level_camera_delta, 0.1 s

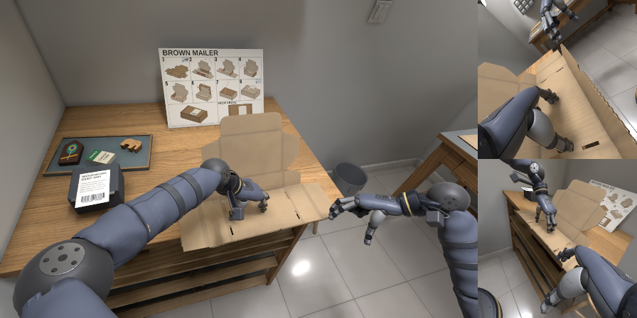R 365 541 317, -28 93 -23, -75 -6 66, 91, tips 15 -6 124, 24 98 126, 6 102 126, -10 40 66, -21 39 60. L 89 591 378, 0 100 1, -92 0 -40, 86, tips 15 3 125, 24 -98 126, 6 -97 124, -9 -41 64, -22 -40 58. Base. Camera 1437, 8 70 71, 99 -11 0

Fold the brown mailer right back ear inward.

R496504564492518505496t500500501i500500499m500498500r500500499l500500500 L498510498498500502501t500501500i500501500m500500501r500500499l500500500 B500500500
